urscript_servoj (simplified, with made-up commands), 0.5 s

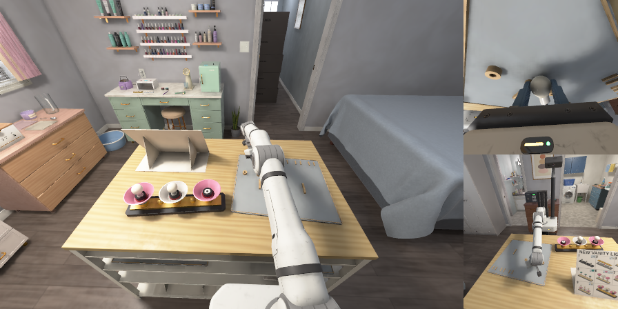R joints -7 71 40 -16 97 -29, 713 18 855, -42 -33 -85, 62 -79 0, 41. Torso joints 471. Base. Camera 11 153 1514, 77 2 -63, 3 -100 0
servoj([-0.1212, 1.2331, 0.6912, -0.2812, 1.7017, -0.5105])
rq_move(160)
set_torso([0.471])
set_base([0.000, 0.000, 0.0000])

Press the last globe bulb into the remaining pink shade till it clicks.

servoj([-0.0813, 1.0211, 1.0218, -0.1954, 1.3449, -0.6047])
rq_move(183)
set_base([0.000, 0.000, 0.0001])
